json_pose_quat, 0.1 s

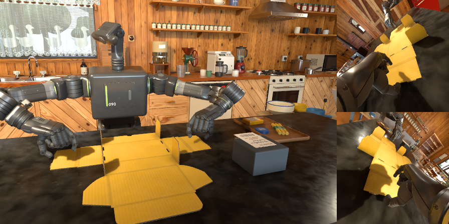R 523 -234 28, 5 25 -97, 20 95 26, 41, tips 15 8 118, 15 86 119, 6 43 75, -10 40 66, -21 39 59. L 523 246 28, 6 -25 -97, -21 94 -26, 41, tips 16 -8 118, 15 -86 119, 6 -43 75, -10 -40 66, -21 -39 59. Base. Camera 1272 -116 353, -92 29 -27, 30 95 1
{"right": {"position": [0.523, -0.234, 0.028], "rotation": [0.013, 0.103, 0.986, 0.129], "gripper": 0.041, "thumb": [0.015, 0.008, 0.118], "index": [0.015, 0.086, 0.119], "middle": [0.006, 0.043, 0.075], "ring": [-0.010, 0.040, 0.066], "little": [-0.021, 0.039, 0.059]}, "left": {"position": [0.523, 0.246, 0.028], "rotation": [0.014, -0.106, 0.986, -0.130], "gripper": 0.041, "thumb": [0.016, -0.008, 0.118], "index": [0.015, -0.086, 0.119], "middle": [0.006, -0.043, 0.075], "ring": [-0.010, -0.040, 0.066], "little": [-0.021, -0.039, 0.059]}, "base": [0.000, 0.000, 0.000]}

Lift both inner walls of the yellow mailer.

{"right": {"position": [0.523, -0.232, 0.019], "rotation": [0.014, 0.103, 0.986, 0.130]}, "left": {"position": [0.524, 0.245, 0.018], "rotation": [0.014, -0.102, 0.986, -0.130], "gripper": 0.042, "thumb": [0.015, -0.007, 0.118]}}
